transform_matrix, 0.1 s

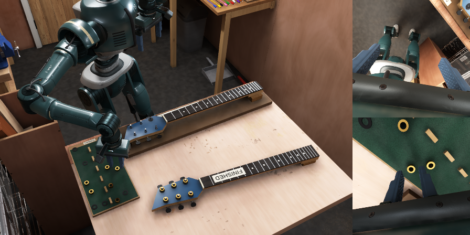R 431 -472 1005, 0 0 -100, -90 -44 0, 29. L 284 -52 1245, 0 0 -100, 0 -100 0, 110. Base. Camera 1033 -986 2036, -38 58 -72, 83 56 0
right matrix: 0.443 -0.897 -0.003 0.431 -0.897 -0.443 -0.001 -0.472 -0.001 0.003 -1.000 1.005; gripper: 0.029
left matrix: 1.000 0.002 0.000 0.284 0.002 -1.000 -0.001 -0.052 0.000 0.001 -1.000 1.245; gripper: 0.110
base: 0.000 0.000 0.000

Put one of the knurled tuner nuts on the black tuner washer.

right matrix: 0.442 -0.897 -0.003 0.431 -0.897 -0.442 -0.001 -0.473 0.000 0.003 -1.000 0.996
